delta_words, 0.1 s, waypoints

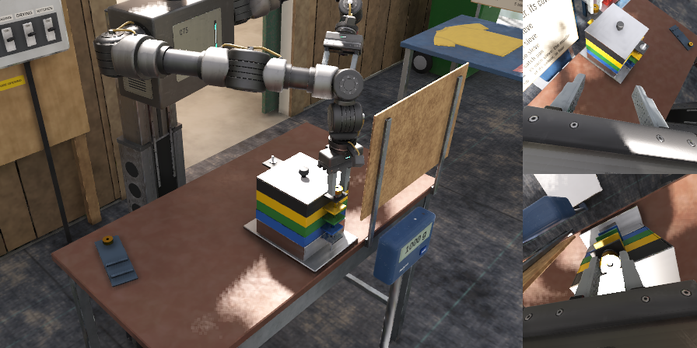R 206 822 1180, 0 100 0, -84 0 -55, 29. L 231 650 1532, -22 71 -67, -95 0 31, 71. Base. Camera 1049, 0 55 83, 100 -1 0

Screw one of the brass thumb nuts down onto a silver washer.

R near 1 cw 19 close 5 L right 0 tipaway 0 B500500500
